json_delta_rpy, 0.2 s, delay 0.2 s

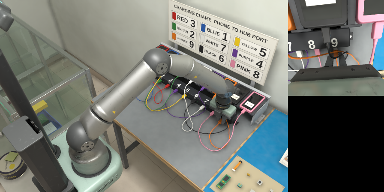R 621 -235 850, 9 -1 -100, 1 -100 1, 15. Base. Camera -172 -628 1879, 45 54 -71, 72 -69 -7

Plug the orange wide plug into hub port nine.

{"arm": {"position": {"x": 4.3, "y": 0.2, "z": -0.9}, "grip": 0.00}}
